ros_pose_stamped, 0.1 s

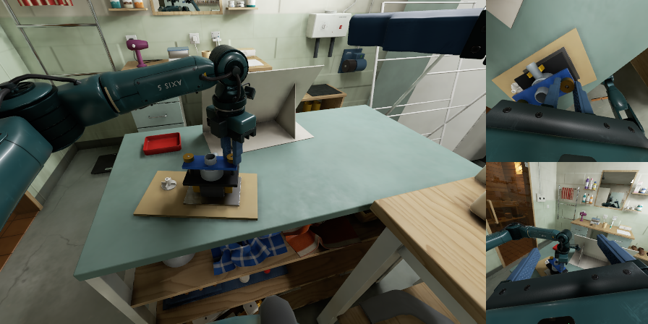R 360 -92 438, 63 78 -7, 75 -58 32, 110. L 507 94 135, 0 0 -100, -59 -81 0, 25. Base. Camera 114 12 436, 77 11 -62, 14 -99 0
right_pose: {position: {x: 0.3604, y: -0.0922, z: 0.4378}, orientation: {x: -0.599, y: -0.420, z: -0.655, w: 0.190}}
right_gripper: {position: 0.1100}
left_pose: {position: {x: 0.5070, y: 0.0945, z: 0.1352}, orientation: {x: -0.951, y: 0.308, z: -0.002, w: 0.001}}
left_gripper: {position: 0.0251}
base: {forward: 0.0000, left: 0.0000, turn_left: 0.000}

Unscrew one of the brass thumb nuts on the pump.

right_pose: {position: {x: 0.3606, y: -0.0926, z: 0.4376}, orientation: {x: -0.599, y: -0.420, z: -0.655, w: 0.190}}
left_pose: {position: {x: 0.5072, y: 0.0936, z: 0.1351}, orientation: {x: -0.998, y: 0.056, z: -0.004, w: -0.003}}
left_gripper: {position: 0.0000}
